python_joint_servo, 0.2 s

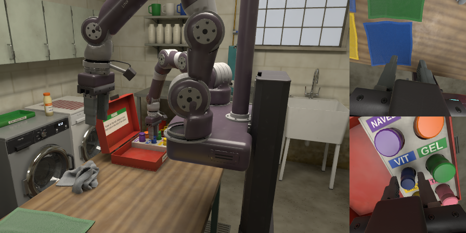R joints 35 74 2 77 0 27 -23, 448 -456 83, 0 0 -100, -20 -98 0, 38. L joints 19 -11 11 133 2 41 -20, 297 262 418, 10 1 -100, 0 -100 -1, 40. Torso joints 942. Base. Camera -116 814 623, 31 -91 -29, -94 -33 1
right.servo_j([0.603, 1.295, 0.033, 1.344, 0.005, 0.464, -0.403])
right.gripper.move(0.038)
left.servo_j([0.325, -0.195, 0.195, 2.324, 0.035, 0.721, -0.348])
left.gripper.move(0.040)
torso.move(0.942)
base.move(0.000, 0.000, 0.000)

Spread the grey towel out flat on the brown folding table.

left.servo_j([0.326, -0.195, 0.195, 2.324, 0.034, 0.721, -0.348])
left.gripper.move(0.055)
